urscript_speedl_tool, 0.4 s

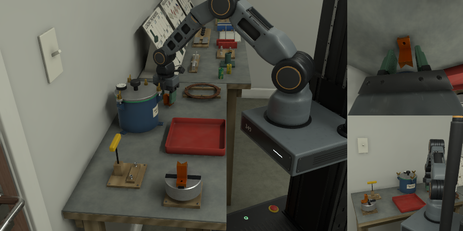R -52 645 1314, 1 100 0, 87 0 -49, 44. Base. Camera 679, -2 48 87, 100 4 0

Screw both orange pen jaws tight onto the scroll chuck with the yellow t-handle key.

speedl(in_tool([0.001, 0.001, 0.007, 0.00, 0.00, 0.00]), a=5)
rq_move(135)
set_base([0.000, 0.000, 0.000])
